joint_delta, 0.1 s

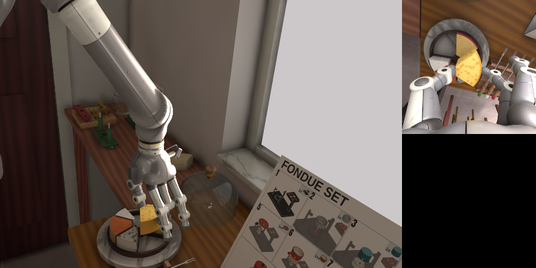R joints 42 28 -4 115 -9 41 32, 402 -350 1014, 0 -3 -100, 1 -100 3, 53, tips 0 -40 176, 30 94 176, 0 36 178, -30 96 176. Torso joints 875. Camera -80 -904 1591, 69 58 -43, 68 -73 8

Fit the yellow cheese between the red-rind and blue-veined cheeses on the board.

R497509481495508497537485t500506499i500500500m500490498r500500500
